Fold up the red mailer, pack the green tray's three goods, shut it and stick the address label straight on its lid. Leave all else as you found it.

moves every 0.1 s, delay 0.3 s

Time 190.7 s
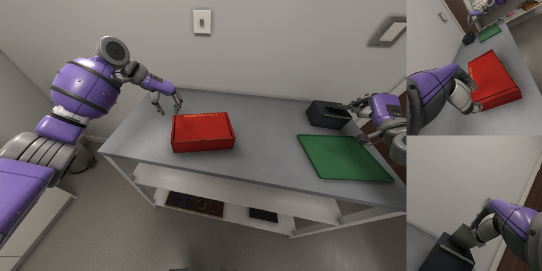C548 R640569351519559579514419557000t515541624i520552626m504552625r488547620e627547226 L471576349503600499404503474034t515478625i521429626m504429625r488428622e420557284 E500548

R451499496501497500500
R449501497501497500500
R452502497501496500500e500492512
R455502497501497500500e499506508
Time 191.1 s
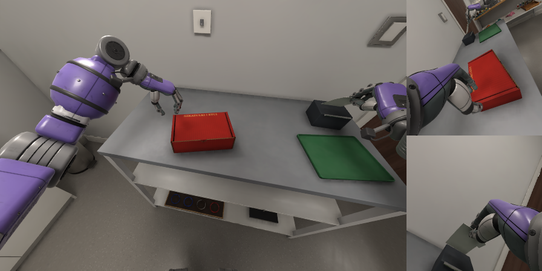C548 R628561348517558580512419557000t515541624i520552626m504552625r488547620e629539223 L471576349503600499404503474034t515478625i521429626m504429625r488428622e420557284 E500548

R456502498501497500500
R454501498501496500500
R454501498501496500500
R454501498501496500500
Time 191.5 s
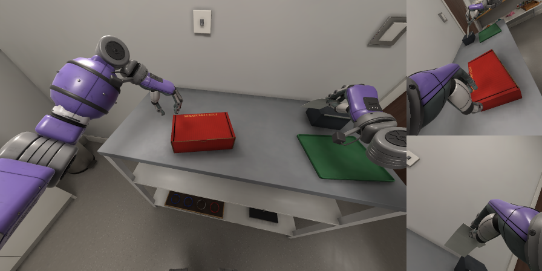C548 R604562346513557581509417556000t515541624i520552626m504552625r488547620e628540228 L471576349503600499404503474034t515478625i521429626m504429625r488428622e420557284 E500548

R455502498501496500500
R454502498501496500500
R454501498501497500500
R454501498501497500500t500509497i500492497r500501501
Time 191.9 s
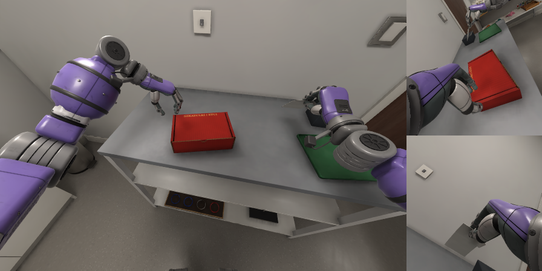C548 R585562345509555583506417555000t515541624i520552626m504552625r488547620e624554232 L471576349503600499404503474034t515478625i521429626m504429625r488428622e420557284 E500548

R454501497501496500500
R454501497501496500500
R456501497501496500500
R455502498501496500500
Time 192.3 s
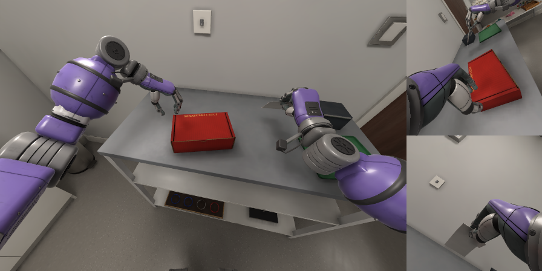C548 R565563344505554584504416554000t515541624i521552626m504552625r487548621e615568240 L471576349503600499404503474034t515478625i521429626m504429625r488428622e420557284 E500548

R456502498501497500500e468527517
R455502498501497500500
R455501498501497500500e464524514
R455501497501497500500e462522512
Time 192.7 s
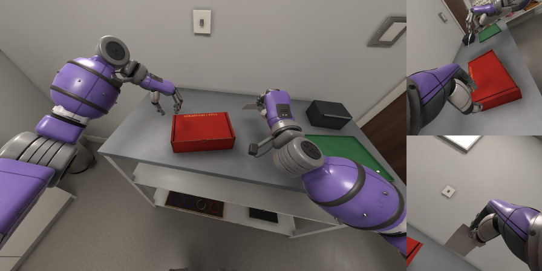C548 R545563343501553585500415553000t515541624i521551625m504552625r487549621e603579247 L471576349503600499404503474034t515478625i521429626m504429625r488428622e420557284 E500548

R455501497501496500500e463518512
R455501498501496500500e465514512
R455502498501497500500e465511512
R454502497501497501500
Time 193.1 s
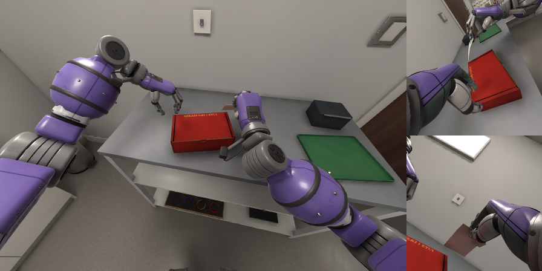C548 R528563342498552585499414552000t515541624i521551625m504552625r487549621e591587252 L471576349503600499404503474034t515478625i521429626m504429625r488428622e420557284 E500548

R457501497501496500500
R472501498
R490500499
R499500500
